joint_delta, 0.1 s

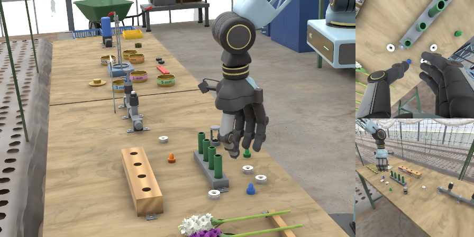R joints -85 53 -47 107 49 50 139, 455 471 115, -5 -8 -100, -60 -79 10, 28, tips 0 -27 176, 30 24 178, 0 24 178, -30 24 178. Torso joints 575. Camera 566 1678 604, 3 -94 -33, -100 -1 -5

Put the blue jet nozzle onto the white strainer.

R495525530483518478499499t500500500i500500500m500500500r500501500
